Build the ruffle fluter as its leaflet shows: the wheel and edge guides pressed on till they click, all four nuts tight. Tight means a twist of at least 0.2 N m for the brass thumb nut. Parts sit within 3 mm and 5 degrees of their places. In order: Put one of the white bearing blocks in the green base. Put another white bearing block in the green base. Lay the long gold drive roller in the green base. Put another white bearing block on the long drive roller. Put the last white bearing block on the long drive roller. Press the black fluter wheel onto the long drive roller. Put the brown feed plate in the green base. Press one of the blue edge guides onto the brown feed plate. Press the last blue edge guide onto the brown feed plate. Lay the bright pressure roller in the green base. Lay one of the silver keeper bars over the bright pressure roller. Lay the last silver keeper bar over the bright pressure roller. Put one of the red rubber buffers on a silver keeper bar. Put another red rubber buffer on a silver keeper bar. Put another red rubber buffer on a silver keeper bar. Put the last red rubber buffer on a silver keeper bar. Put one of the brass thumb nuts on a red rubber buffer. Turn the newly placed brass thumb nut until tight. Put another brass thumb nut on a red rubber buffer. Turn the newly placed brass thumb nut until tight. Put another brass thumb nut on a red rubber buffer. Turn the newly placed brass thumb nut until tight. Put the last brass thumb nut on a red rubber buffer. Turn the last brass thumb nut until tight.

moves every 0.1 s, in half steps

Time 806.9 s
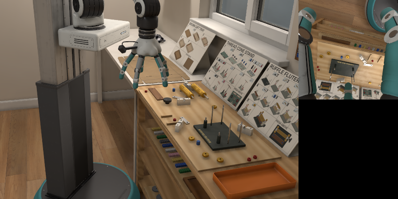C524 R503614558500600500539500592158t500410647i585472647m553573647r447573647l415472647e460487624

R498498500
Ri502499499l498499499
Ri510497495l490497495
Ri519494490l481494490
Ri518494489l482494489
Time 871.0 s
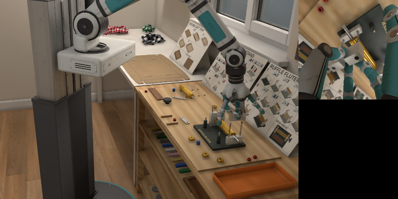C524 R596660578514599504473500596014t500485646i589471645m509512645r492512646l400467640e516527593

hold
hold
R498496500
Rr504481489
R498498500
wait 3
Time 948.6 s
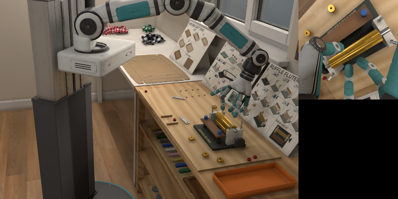C524 R592662598460591490588542524036t500474646i612464630m514522645r486522645l392465631e530552608

R498480498t500498501i501500500m502502501
R498490500m502501501r498501501l500500501
Rm502501501l499500499
Rt500499500
R498498498
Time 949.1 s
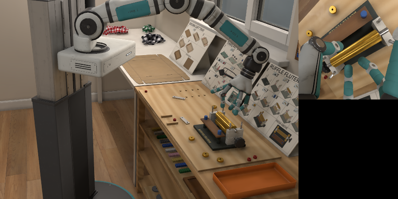C524 R592661598459591490588542524041t500471646i613464629m516523647r484523646l388464629e530551608

Rt500491503m506507503r494508503
Rt500475506m517523506r483523506
Rt500456504m526535503r473537503
Rt500450497m526536498r472537498
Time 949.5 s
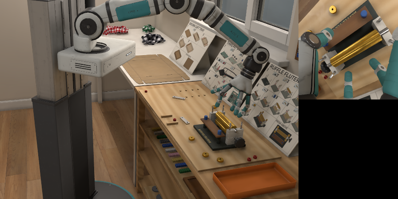C524 R592661598459591490588542524110t500436653i613464629m536550652r463551652l387464629e530551608

Rt500467495m521529494r479529494
Rt500482495r488516495
hold
Rt500496499
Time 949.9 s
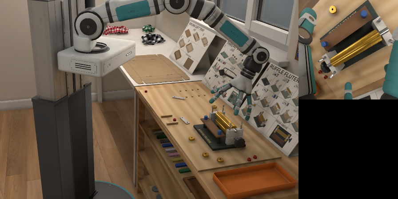C524 R592661598459591490588542524158t500410647i613464629m552572647r447572647l387464629e530551608

hold
R496498500t500506500m499499500r501498500
R493498507500498500500t500510500m497496500r503496500
R490498517500496498500t500512500m495493500r505493500
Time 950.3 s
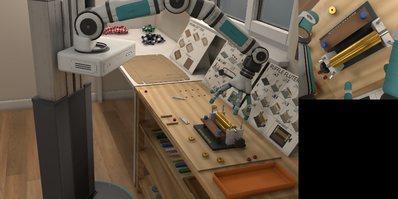C524 R592661599459591489587542524153t500417647i613464629m550569647r450569647l387464629e530551608

R485498528502492496500t500510500m494492500r506492500
R478498538502490496500t500507500m494492500r506492500
R475496549501488494500t500505500m494492500r506492500
R469496557503486494500t500504500m494491500r506492500
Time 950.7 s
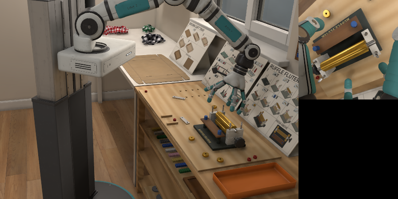C524 R588661609464592487587538532130t500427647i613464629m543559647r457559647l387464629e528544613

R464496568503484492500t500505500m494491500r507491500
R461498574503482492500t500506500m493491500r507491500
R459496578505480491500t500507500m493491500r507491500
R459496578505480491500t500508500m493491500r506491500
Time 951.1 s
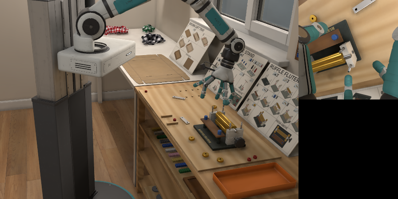C524 R580661625472595485583532545106t500434647i613464629m535548647r465548647l387464629e522535622

R461498578505480491500t500508500m493491500r506491500
R461498578505480493500t500508500m493491500r507491500
R459496578507480493500t500508500m493491498r507490498
R459498578507480493500t500508500m493490494r507490494
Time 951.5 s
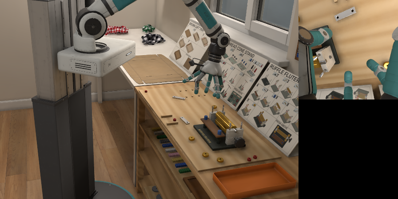C524 R572661643480597485577525559081t500445647i613464629m526537646r474537646l387464629e516528631

R459498576507480491500t500509499m493490490r507490490
R459500576507480493500t500510500m494491489r506492489
R459500576507480493500t500511496m498497494r503496494
R461504578507482493500t500511492m498497496r503497496
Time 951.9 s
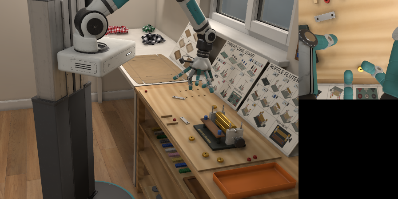C524 R564661660488598487568518571056t500458645i613464629m520527635r480527635l387464629e510524639

R461514578507482493500t500511489m498497498r502497498
R459528576508480495500t500510490m498497498r502497498
R459538576508480495500t500504495
R461542576509480493500t500501497
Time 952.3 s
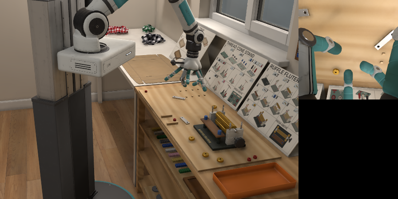C524 R556668677493599491558511581045t500468634i613464629m518524633r482524633l387464629e507525648

R461546578509480493500t500501499
R459550576510480495500t500501500
R465548570510482495500i499500501m498497499r502497499l501500501
R470546559508484497500t500499500i500499500m500499500r500499500l499500500
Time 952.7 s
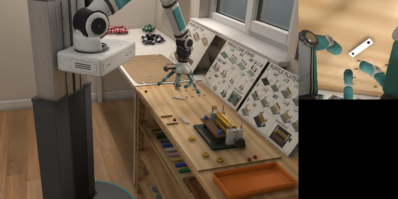C524 R548679694498600496546504589042t500469633i612464630m517523632r483523632l388464629e505531658

R473540549506488497500t500500499m500499500r500499500
R478534540506490497500t500503498i499500501m499498499r501498499l503501503
R483524530506492497500t500502499i501500499m500501500r500501500l501500501
R488516521504494500500t500501500i501500499
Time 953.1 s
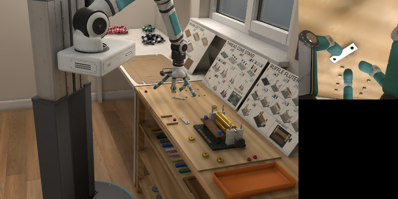C524 R544687702500600499539501592041t500471632i612464630m516522632r484522632l388464630e504537664

R493508511r499502501
hold
hold
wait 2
R500506498t500502500m499499500r501498500
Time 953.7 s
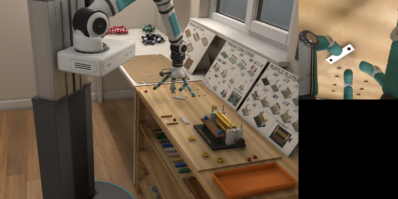C524 R544687703499600500538500592042t500470632i611464631m517523632r483524633l387463629e504539665

R500518498t500505500m497496500r503496500
R500532498502500498500r503496500
R498542496502498498500t500505500m497496500r503496499
R498536496t500504500m497496500r503496499
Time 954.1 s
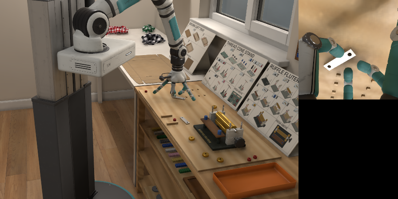C524 R544694703500600500538500593033t500476632i611464631m514520632r486520633l387463629e505544667

R498524498t500504500m497496500r503496500
Rt500504500m497496500r503496500
R498504498t500503501m498497501r503497501
Rt500503501m498497501r503497501
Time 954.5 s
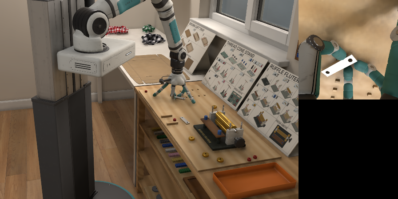C524 R544697703500600501538499593021t500481632i611464631m511515632r489515632l387463629e506546667

Rt500503501m498497501r502497501
Rt500499501m500500501r503496501
Rt500500499m499499499r500499499
Rt500503498i499500500m498498498r501498498l502501501
